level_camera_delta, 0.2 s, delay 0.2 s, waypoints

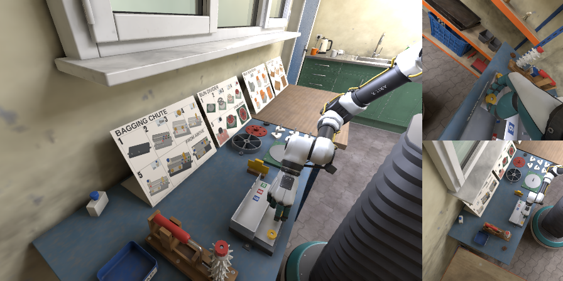R 250 538 393, 0 100 -1, -50 0 -86, 18, tips 11 32 124, 25 64 125, 7 67 126, -10 43 56, -22 42 51. Base. Camera 586, 2 55 83, 100 -4 0

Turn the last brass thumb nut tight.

R500499499501563500485t512532485i497484494m498481491r500500500l500500500 B500500500
